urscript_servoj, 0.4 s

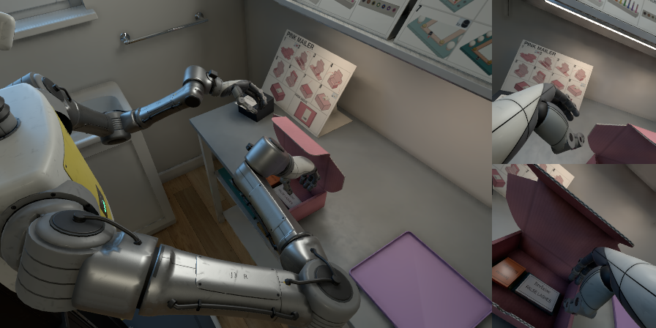R joints 53 40 -72 117 23 -86 87, 614 -79 920, 3 0 -100, 100 -1 3, 35, tips 14 24 134, 25 75 136, 7 75 136, -11 76 131. L joints 17 37 -15 116 36 -54 77, 678 229 1003, 30 -76 -58, -93 -36 0, 33, tips 15 -26 134, 25 -75 135, 7 -75 136, -11 -75 131. Torso joints 772. Base. Camera 212 -546 1637, 32 63 -71, 86 -51 -7
servoj([0.9323, 0.7061, -1.2574, 2.0440, 0.4063, -1.4945, 1.5214]) # right
rq_move(170) # right
set_thumb([0.014, 0.024, 0.134]) # right
set_index([0.025, 0.075, 0.136]) # right
set_middle([0.007, 0.075, 0.136]) # right
set_ring([-0.011, 0.076, 0.131]) # right
servoj([0.3001, 0.6523, -0.2625, 2.0195, 0.6204, -0.9360, 1.3435]) # left
rq_move(175) # left
set_thumb([0.015, -0.026, 0.134]) # left
set_index([0.025, -0.075, 0.135]) # left
set_middle([0.007, -0.075, 0.136]) # left
set_ring([-0.011, -0.075, 0.131]) # left
set_torso([0.772])
set_base([0.000, 0.000, 0.0000])

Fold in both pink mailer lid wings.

servoj([0.7970, 0.9415, -1.1175, 2.1347, 0.4419, -1.2703, 1.5467]) # right
rq_move(176) # right
set_thumb([0.014, 0.026, 0.134]) # right
set_index([0.025, 0.074, 0.136]) # right
set_middle([0.007, 0.075, 0.135]) # right
set_ring([-0.011, 0.075, 0.131]) # right
servoj([0.3002, 0.6518, -0.2630, 2.0185, 0.6195, -0.9361, 1.3434]) # left
set_thumb([0.014, -0.026, 0.134]) # left
set_index([0.024, -0.074, 0.135]) # left
set_middle([0.007, -0.074, 0.135]) # left
set_base([0.000, 0.000, -0.0001])
